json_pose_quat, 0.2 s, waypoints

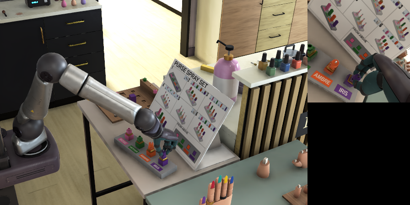R 505 -280 84, -1 1 -100, 96 27 -1, 9, tips 15 35 123, 24 59 125, 5 59 124, -10 42 56, -22 42 51. Base. Camera -84 -1344 1033, 39 76 -51, 89 -45 1
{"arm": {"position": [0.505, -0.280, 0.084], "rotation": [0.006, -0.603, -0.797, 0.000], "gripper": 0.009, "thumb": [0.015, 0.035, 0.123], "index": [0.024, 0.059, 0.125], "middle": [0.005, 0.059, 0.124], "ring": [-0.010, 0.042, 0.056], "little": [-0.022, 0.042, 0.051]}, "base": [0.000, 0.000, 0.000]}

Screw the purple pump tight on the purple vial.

{"arm": {"rotation": [0.002, -0.787, -0.616, 0.002], "gripper": 0.000, "thumb": [0.018, 0.058, 0.114], "index": [0.021, 0.047, 0.120], "middle": [0.005, 0.050, 0.120], "ring": [-0.010, 0.043, 0.056], "little": [-0.021, 0.041, 0.052]}}
